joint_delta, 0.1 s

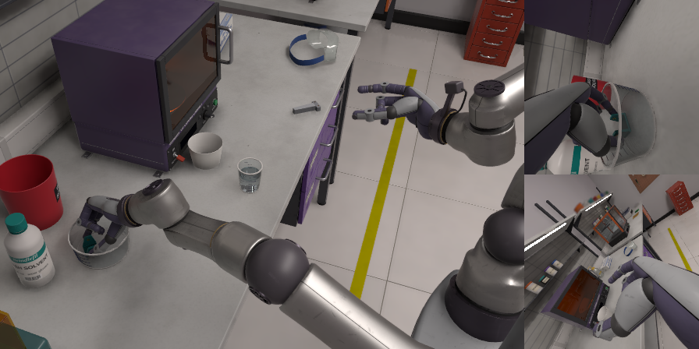R joints -53 -12 131 91 -80 10, 367 -213 324, 96 21 -21, 18 -97 -14, 49, tips 17 2 137, 27 100 139, 5 36 99, -11 31 89. L joints -12 65 63 -99 27 44, 818 133 33, 39 51 -77, -86 50 -9, 14, tips 16 -25 137, 25 -78 138, 6 -32 79, -11 -28 71. Camera 194 638 885, 31 -68 -67, -90 -43 3

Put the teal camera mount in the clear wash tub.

R580490508477598454493t500505500i500497500m500500500r500500499 L493490494536499461505t500505500i501495500m500499504r500500503
